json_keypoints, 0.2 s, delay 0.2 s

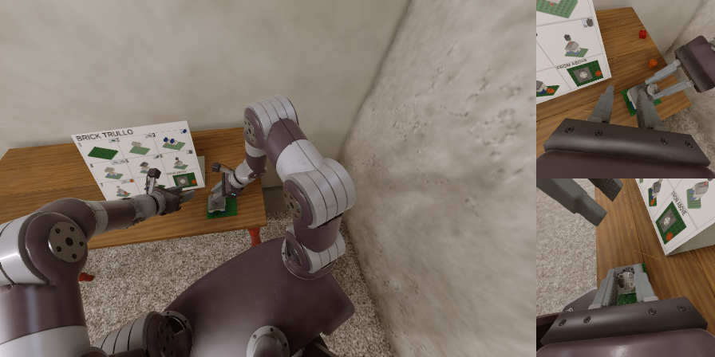R 425 -54 117, 29 66 -70, 92 -39 1, 30. L 452 36 178, 43 -58 -69, -80 -60 0, 40. Base. Camera 1 -36 789, 48 -28 -83, -51 -86 0
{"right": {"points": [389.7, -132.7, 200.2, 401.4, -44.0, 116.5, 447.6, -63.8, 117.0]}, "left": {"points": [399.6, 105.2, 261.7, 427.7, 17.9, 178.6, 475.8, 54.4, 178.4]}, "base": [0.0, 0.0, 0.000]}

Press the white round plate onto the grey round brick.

{"right": {"points": [393.6, -129.8, 199.4, 409.1, -42.6, 116.0, 446.3, -58.5, 116.1]}, "left": {"points": [399.9, 105.0, 261.5, 427.9, 17.8, 178.4, 476.0, 54.3, 178.3]}, "base": [0.2, 0.2, 0.000]}
